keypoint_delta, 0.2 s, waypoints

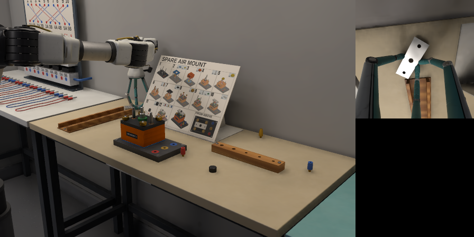R -196 521 1793, 0 100 0, 19 0 -98, 32, tips 0 -38 199, 9 13 195, -6 13 196. Base. Camera 532, 0 31 95, 100 1 0

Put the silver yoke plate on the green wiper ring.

R501499500503499486497499515t500523495i499482497m503477495 B500500500
